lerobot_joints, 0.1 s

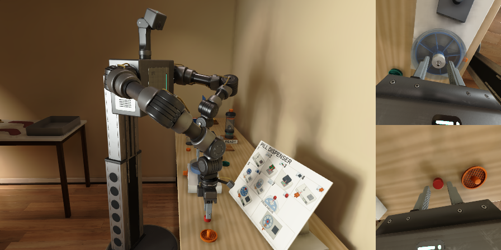R joints 81 32 -124 85 -51 -4 -63, 519 -300 40, 1 0 -100, 45 -89 0, 42. L joints 85 2 -118 110 -64 -14 -47, 375 49 107, 0 0 -100, -89 -45 0, 45. Torso joints 897. Base. Camera 756 -1108 630, -37 89 -26, 92 39 2
{"right_j1.pos": 81.4, "right_j2.pos": 31.6, "right_j3.pos": -124.3, "right_j4.pos": 84.7, "right_j5.pos": -50.6, "right_j6.pos": -4.2, "right_j7.pos": -62.6, "right_grip.pos": 38, "left_j1.pos": 85.1, "left_j2.pos": 2.1, "left_j3.pos": -118.4, "left_j4.pos": 110.3, "left_j5.pos": -64.5, "left_j6.pos": -14.3, "left_j7.pos": -47.2, "left_grip.pos": 41, "t1.pos": 896.7, "forward.pos": 0.0, "left.pos": 0.0, "turn_left.pos": 0.0}

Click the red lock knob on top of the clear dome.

{"right_j1.pos": 78.9, "right_j2.pos": 30.4, "right_j3.pos": -124.5, "right_j4.pos": 81.4, "right_j5.pos": -48.9, "right_j6.pos": -4.2, "right_j7.pos": -64.0, "right_grip.pos": 36, "left_j1.pos": 88.8, "left_j2.pos": 4.3, "left_j3.pos": -116.8, "left_j4.pos": 111.0, "left_j5.pos": -65.2, "left_j6.pos": -10.6, "left_j7.pos": -48.4, "left_grip.pos": 42, "t1.pos": 896.7, "forward.pos": 0.1, "left.pos": 0.0, "turn_left.pos": 0.0}
